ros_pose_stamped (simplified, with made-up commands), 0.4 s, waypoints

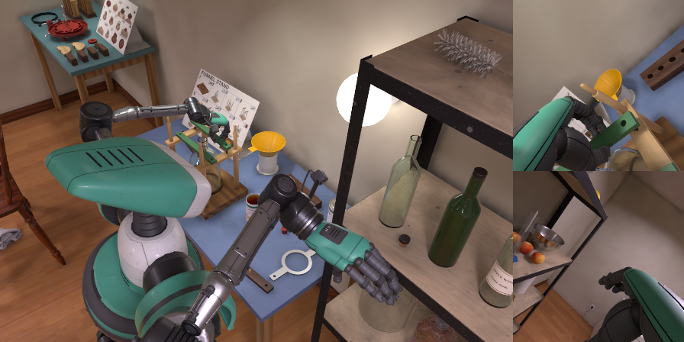R 316 -358 1380, 22 -43 -88, 40 -78 48, 96, tips 15 -12 123, 21 106 124, 4 106 125, -13 107 122, -28 104 102. L 418 600 1017, -1 17 -99, -97 -25 -4, 18, tips 15 -30 124, 24 -64 125, 7 -64 125, -10 -43 56, -22 -42 51. Base. Camera -65 -680 2045, 34 67 -66, 89 -45 1
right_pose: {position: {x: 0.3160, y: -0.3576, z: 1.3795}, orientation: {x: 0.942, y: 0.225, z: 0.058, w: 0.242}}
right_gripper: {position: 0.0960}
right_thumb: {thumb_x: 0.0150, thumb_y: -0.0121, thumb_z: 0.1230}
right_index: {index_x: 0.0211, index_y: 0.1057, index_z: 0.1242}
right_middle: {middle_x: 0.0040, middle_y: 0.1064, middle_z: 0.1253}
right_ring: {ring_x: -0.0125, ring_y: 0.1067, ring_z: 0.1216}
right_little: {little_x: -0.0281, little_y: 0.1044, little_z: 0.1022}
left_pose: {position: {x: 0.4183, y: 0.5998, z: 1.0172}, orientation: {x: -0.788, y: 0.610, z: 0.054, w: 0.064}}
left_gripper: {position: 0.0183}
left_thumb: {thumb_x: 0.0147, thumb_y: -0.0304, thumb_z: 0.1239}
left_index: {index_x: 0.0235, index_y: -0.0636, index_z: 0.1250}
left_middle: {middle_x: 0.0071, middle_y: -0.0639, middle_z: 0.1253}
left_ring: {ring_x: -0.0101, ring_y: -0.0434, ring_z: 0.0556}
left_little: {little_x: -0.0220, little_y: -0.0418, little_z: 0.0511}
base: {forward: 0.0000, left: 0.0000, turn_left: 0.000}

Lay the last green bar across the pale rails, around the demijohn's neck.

right_pose: {position: {x: 0.3162, y: -0.3577, z: 1.3794}, orientation: {x: 0.942, y: 0.225, z: 0.058, w: 0.242}}
right_thumb: {thumb_x: 0.0149, thumb_y: -0.0120, thumb_z: 0.1231}
right_index: {index_x: 0.0211, index_y: 0.1056, index_z: 0.1243}
right_ring: {ring_x: -0.0126, ring_y: 0.1067, ring_z: 0.1216}
left_pose: {position: {x: 0.4183, y: 0.6003, z: 1.0109}, orientation: {x: -0.792, y: 0.605, z: 0.054, w: 0.064}}
left_gripper: {position: 0.0034}
left_thumb: {thumb_x: 0.0178, thumb_y: -0.0532, thumb_z: 0.1159}
left_index: {index_x: 0.0220, index_y: -0.0532, index_z: 0.1218}
left_middle: {middle_x: 0.0060, middle_y: -0.0513, middle_z: 0.1201}
left_ring: {ring_x: -0.0102, ring_y: -0.0437, ring_z: 0.0553}
left_little: {little_x: -0.0212, little_y: -0.0409, little_z: 0.0511}
